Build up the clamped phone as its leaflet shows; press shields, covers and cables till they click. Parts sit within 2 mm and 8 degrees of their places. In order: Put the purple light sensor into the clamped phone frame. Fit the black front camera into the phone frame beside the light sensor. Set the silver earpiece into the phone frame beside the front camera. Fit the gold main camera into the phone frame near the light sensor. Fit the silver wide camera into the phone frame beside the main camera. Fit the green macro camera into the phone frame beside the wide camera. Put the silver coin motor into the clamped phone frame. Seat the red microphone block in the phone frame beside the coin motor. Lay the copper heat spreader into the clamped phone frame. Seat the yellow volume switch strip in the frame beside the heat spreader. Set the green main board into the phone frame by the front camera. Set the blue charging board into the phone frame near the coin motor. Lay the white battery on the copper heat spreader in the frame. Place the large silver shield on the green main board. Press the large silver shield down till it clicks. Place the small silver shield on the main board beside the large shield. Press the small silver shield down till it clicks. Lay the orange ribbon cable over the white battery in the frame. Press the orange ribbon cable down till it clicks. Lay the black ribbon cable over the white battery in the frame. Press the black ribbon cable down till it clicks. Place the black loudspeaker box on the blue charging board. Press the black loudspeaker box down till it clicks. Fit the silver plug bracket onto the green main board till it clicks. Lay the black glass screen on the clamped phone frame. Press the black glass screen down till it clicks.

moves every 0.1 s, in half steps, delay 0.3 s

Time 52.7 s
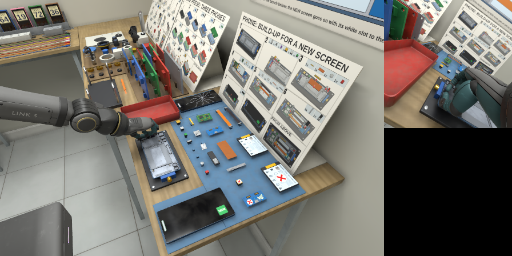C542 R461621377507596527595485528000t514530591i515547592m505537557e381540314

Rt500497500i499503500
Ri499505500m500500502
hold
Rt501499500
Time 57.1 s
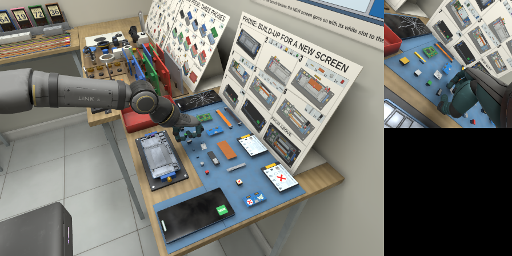C542 R492621372500600500595500531009t515524591i515555591m505536562e402550328

R500512504
R500506500
hold
hold
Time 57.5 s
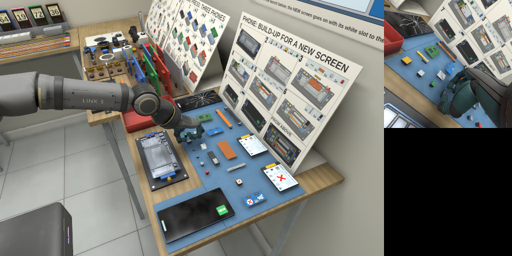C542 R493624374500600500595500531009t515524591i515555591m505536562e403553329

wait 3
Rt500503500i500498501
Rt500505500i500496501
Ri500495500
Ri501494500
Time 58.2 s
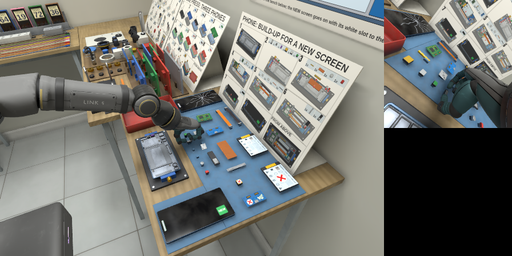C542 R493625374500600500595500531008t515525591i515555591m505536562e403553329

Rt500497499i500499499
Rt500499498i501497498m500500499
R502500499t500500498i500498498m500500498
Rt500502499i500498499m500500497
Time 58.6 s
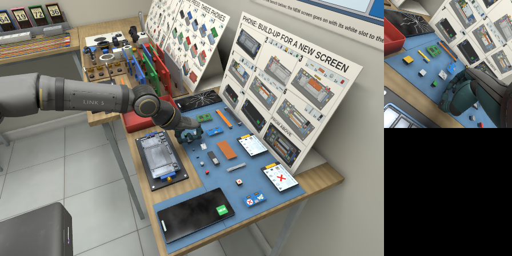C542 R493625374500600500595500531005t515526591i515551592m505536562e403553329

R502498499
R502492499m500500498
R500482500m500500498
R494466502503500501500
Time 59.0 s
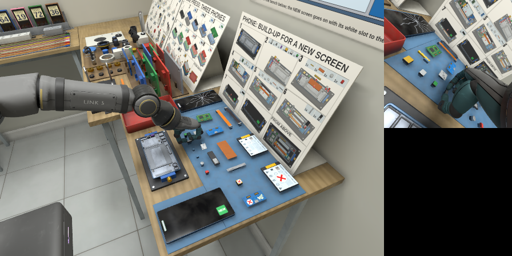C542 R493625374500600500595500531005t515526590i515551591m505536559e403553329

R482456502506500501500
R454462511514500500500
R427476519523500499500
R403490527531500499500
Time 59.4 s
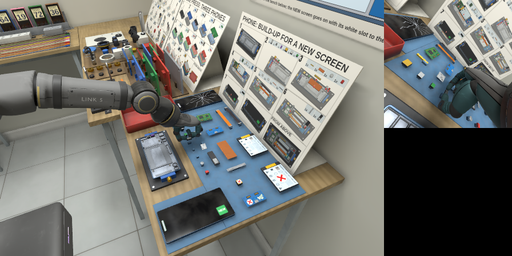C542 R492620374500600501595500531005t515526590i515551591m505536558e401550328

R399496528532500501500
R420500521526500500500
R450500511517500501500
R479500504
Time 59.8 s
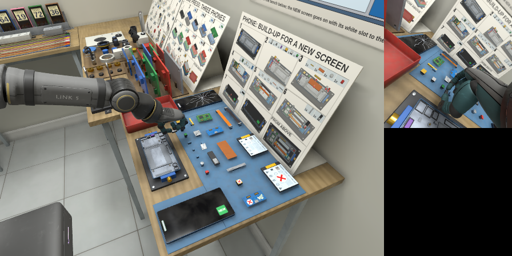C542 R477617379501599517595494531005t515526590i515551591m505536558e391544322

hold
R500500500
hold
hold
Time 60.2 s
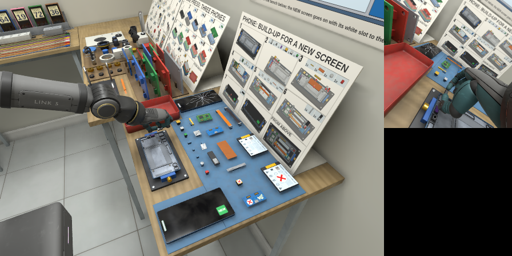C542 R470617381501597524595492530005t515526590i515551591m505536558e388541319

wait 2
R495500496
R488500493
R470502486502498499500
R454504480503496501500
R443510475
R446512475501496502500
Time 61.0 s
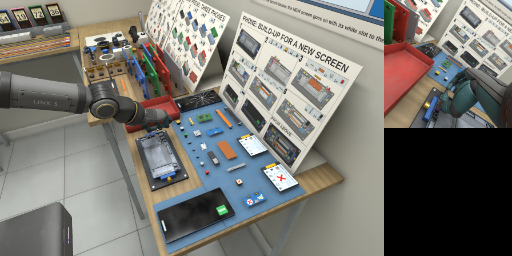C542 R469617381501597524595492530005t515526590i515551591m505536558e386541317

R462514482
R479510490
R494508494
hold
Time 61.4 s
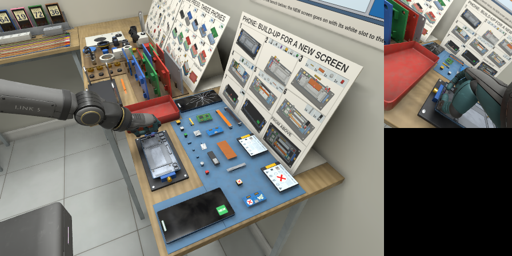C542 R459619377500597526594491532005t515526590i515551591m505536558e382537312

R502504499
R502506499
hold
hold
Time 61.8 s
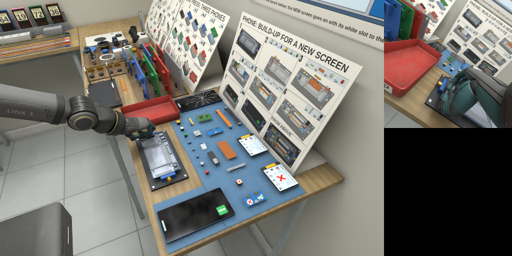C542 R458620376500597525594492533005t515526590i515551591m505536558e382537312

R501500494
R500500493
hold
R502498496
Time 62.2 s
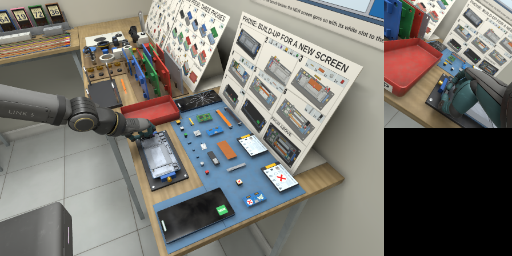C542 R458621376500597525594492533005t515526590i515551591m505536558e382536312

Ri500497499
hold
hold
Rt500501500i500498499
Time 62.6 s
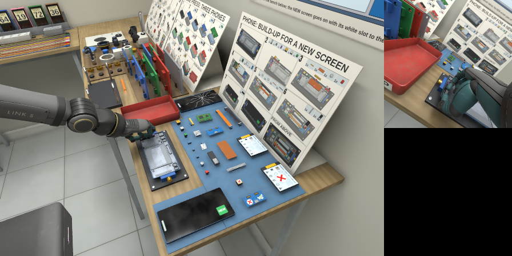C542 R457621375500597525594492533005t515526590i515551591m505536558e383536311

Ri500499500
Rt500499500i500501500
Ri500502500
Rt500497500i500503500
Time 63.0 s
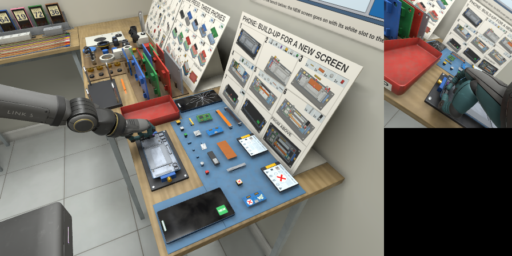C542 R457621375500597525594492533005t515526590i515551592m505536558e383536311

Rt500498500i500504500m500500502
Rm500500503
Rm500500504
hold
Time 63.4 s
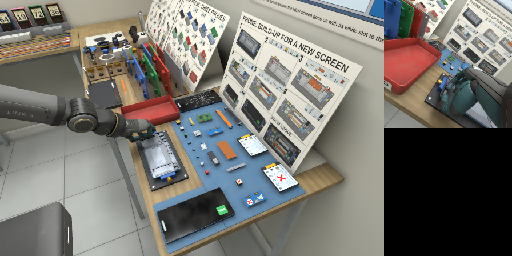C542 R457621375500597525594492533007t515525590i515553592m505536558e383536311

R502496499
R502492499496500500500m500500501
R503484498478500500500
R505480497462500501500
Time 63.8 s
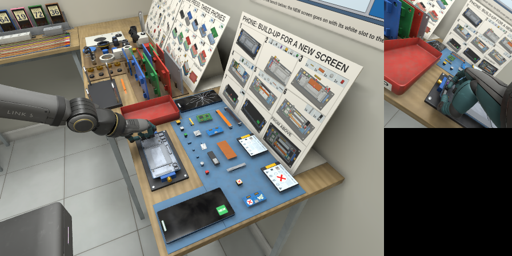C542 R457621375500597525594492533009t515524590i515555592m505536561e383536311

R507480496458502498500
R506486494466502498500
R506492494480502499500
hold
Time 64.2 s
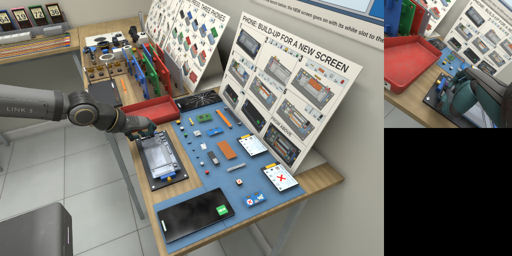C542 R458619375499599512594497534009t515524590i515555592m505536562e375546315

hold
hold
hold
hold
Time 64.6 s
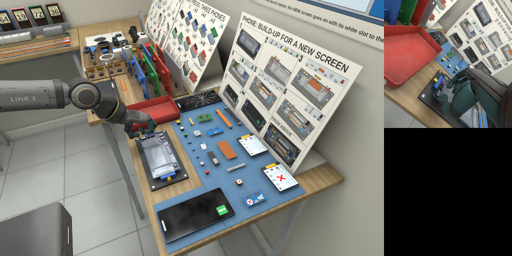C542 R458617374500600500594500533009t515524590i515555592m505536562e375549317

hold
R506500506t500501500i500498499
R515500512t500502500m500500498
R536500529t500501500i500499500m500501500
R558500548t500502500i500499500m500500499
R580500568500502500500i500499500m500500498
R591500577
R591506577t500499500i500500501m500500502
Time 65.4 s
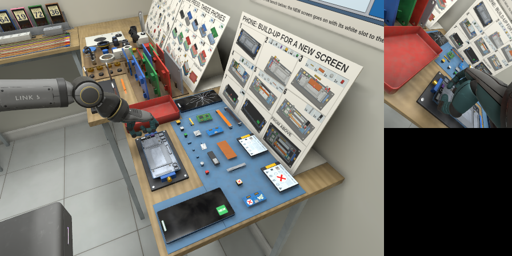C542 R462617377500600500594500533008t515525590i515554591m505537561e379551321

R581514569501502502500
R558518548
R535514528e549516513
R515508512
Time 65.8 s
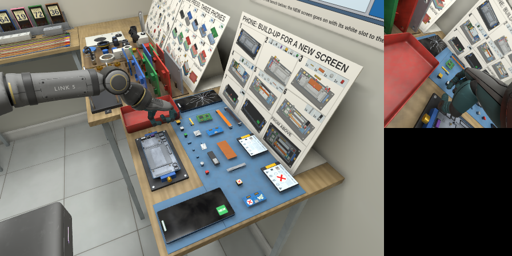C542 R477618390500600499595500532006t515526590i515553592m505536561e396559330

hold
hold
hold
hold
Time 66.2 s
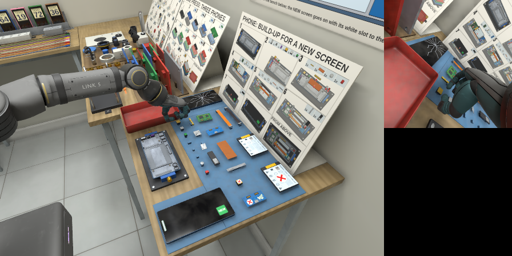C542 R483620395499600499595501531007t515525590i515554592m505536563e403561331

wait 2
R503502501
R503508505
R504514509
R504520509e511510502
R502518506e510502501
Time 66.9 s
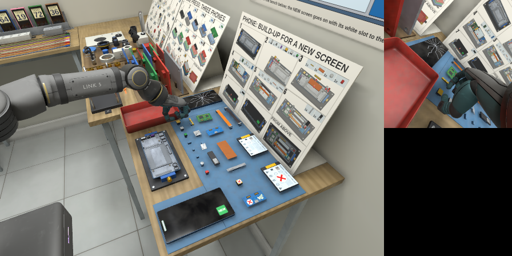C542 R483621396499600499595501531007t515525590i515554592m505536563e403561332

R502512503e507500500
Re503496498
R502502499
hold
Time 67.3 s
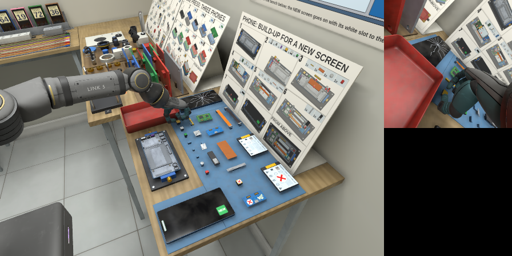C542 R483624397499600499595501531007t515525590i515554592m505536563e405562332

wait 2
Rt500502500i500497499
Rt500505500i500495499
Ri500496500
hold
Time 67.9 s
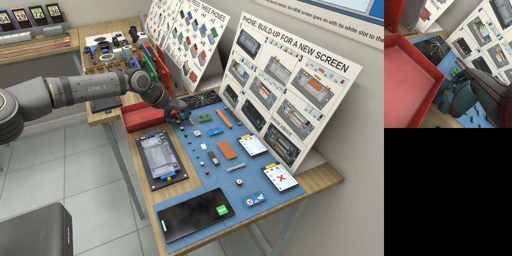C542 R483625397499600499595501531007t515525590i515553592m505536563e405562332

Rt500497500
Rt500499499i500497498m500500498
Rm500500497
Rt500502500i500497499
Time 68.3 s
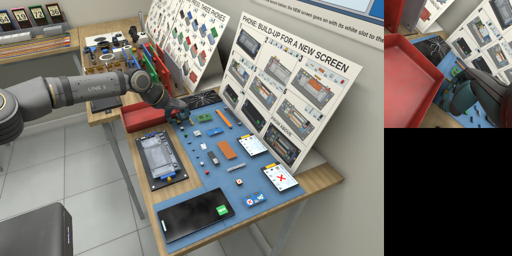C542 R483624397499600499595501531002t515528590i515550592m505536563e405562332

R502496499t500502500m500500497
R502488499
R501478497t500503499m500500498
R493464485502500503500
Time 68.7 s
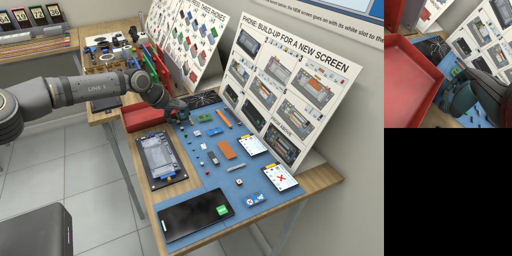C542 R483624397499600499595501531003t515527590i515548592m506537560e405562332

R482456469505500508500
R465464439512500518500
R451480417515500526500
R452494419514500525500
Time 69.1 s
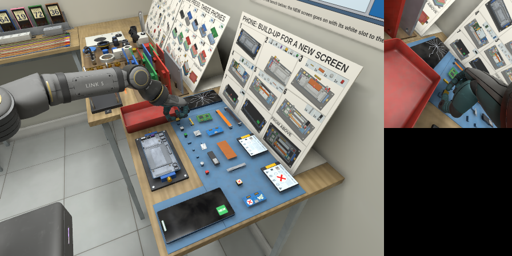C542 R482619395498600501595502531003t514527591i515548592m506537558e403558331

R464500440508500519500
R482500469504500509500
R494500487
hold
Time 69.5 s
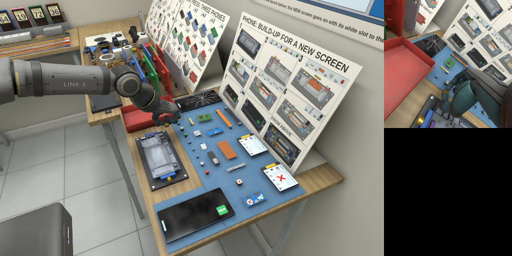C542 R474617383485598509594512532003t514527591i515548592m506537558e398543323

hold
hold
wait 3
R498504497501500502500
R494510494
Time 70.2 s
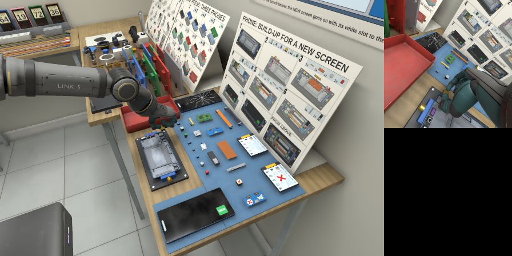C542 R473617382483598510594513532003t514527591i515548592m506537558e398541322

R490514492504500502500
R488514493
R492510495
R496506498
R502506499
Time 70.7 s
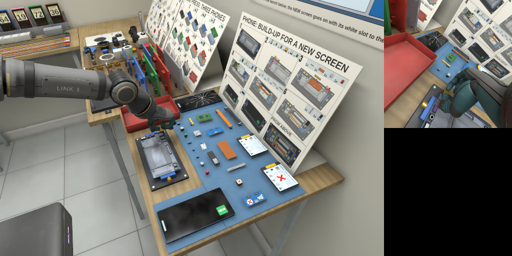C542 R471619381482598511594514532003t514527591i515548592m506537558e397541321

R502506499
hold
hold
R505500497
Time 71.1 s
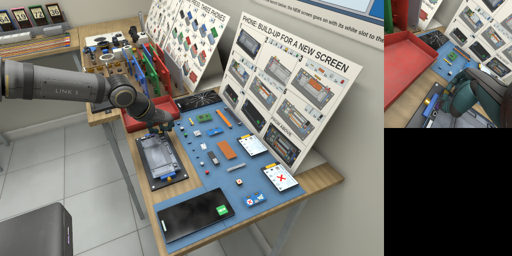C542 R470621381482598511594514532003t514527591i515548592m506537558e397541321

R507500496
R507500496
hold
hold
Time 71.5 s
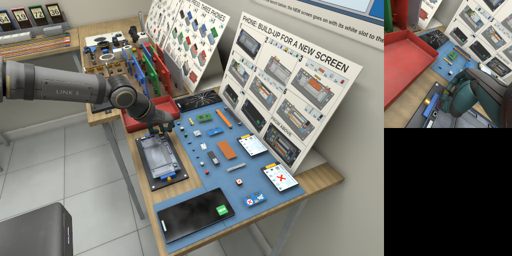C542 R471621380482598511594514532003t514527591i515548592m506537558e398541321

Rt500502499i500499499
Rt500501500i500501500
Rt500499500
Rt500498500i500502500
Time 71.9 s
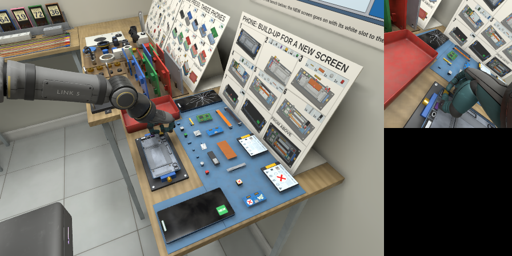C542 R471621380482598511594514532003t514527591i515548592m506537558e398541321

Rt500497500i500503500
Ri499505500m500500501
Rt500499500i499504500m500500503
Rt500501500m500500504
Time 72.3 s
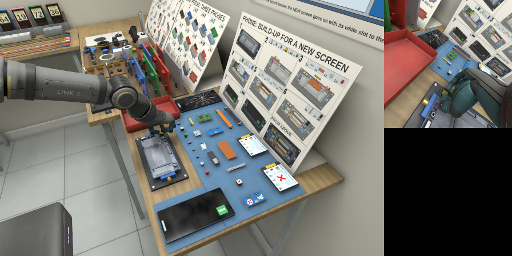C542 R471621380482598511594514532005t514525591i515550592m506537558e398541321

R502496499t500501500
R502494499
R501488497495500492500
R500482493487498480500
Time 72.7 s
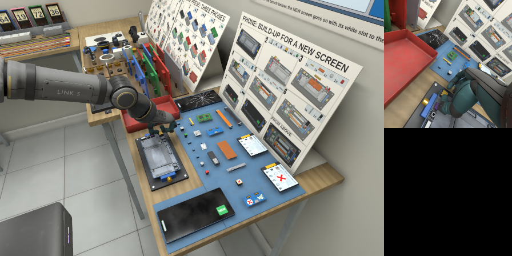C542 R471621380482598511594514532008t514525591i515554592m506536561e398541321

R499480491483498470500m500500501
R497484492484498472500
R498490494489500479500
R501496497493500490500
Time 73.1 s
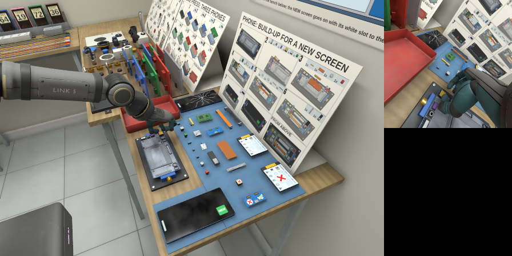C542 R471618379493600504595505532007t514525591i515554592m506536562e393543322

hold
hold
hold
hold
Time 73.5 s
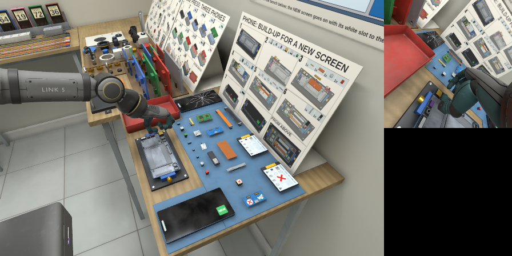C542 R471617379500600500595500532007t514525591i515554592m506536562e388547322

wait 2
R512498504t500501499i500498499
R528500513t500502499i500497499m500500498
R556506531500502500500t500501500i500499500m499500500
R576514544t500501500i500498500m500500498
R575518542500504500500t500501500m500500498
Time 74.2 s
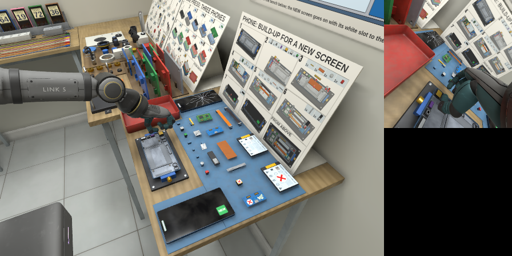C542 R474617380500600500595500532006t514526590i515552591m506536562e389547323

R556518531t500500501i500501500m500500501
R529510515i500501500
Rt500499500
hold
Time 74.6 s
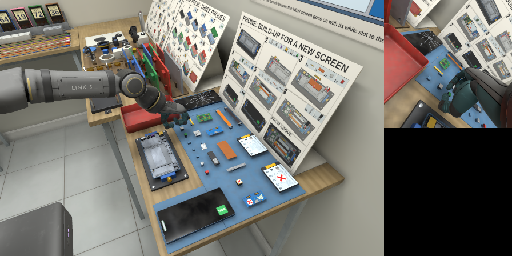C542 R485620386500600499595501530004t514527590i515551591m505536560e401554329

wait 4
R504502502
R503508505
R504516509
R502520511
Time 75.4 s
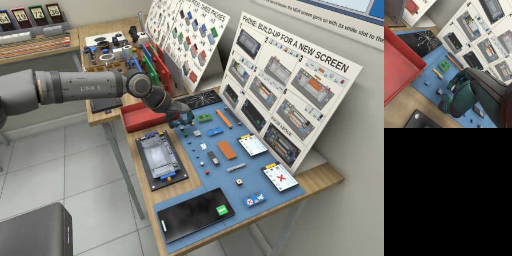C542 R486621387500600500595500530006t514526590i515553591m505536562e402555329

R503516508
R502512503
hold
hold
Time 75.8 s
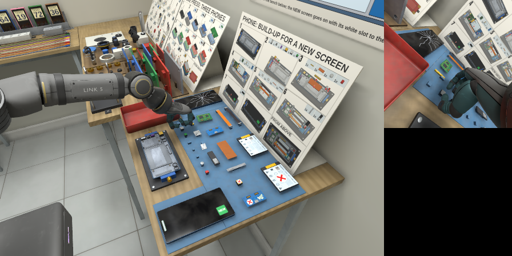C542 R486623389500600499595500530006t514526590i515553591m505536562e403558331

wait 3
Rt500505500i500495500
Rt500503499i500498499m500500499
Rt500502500i500499500m500501500
Rt500499500i500499500
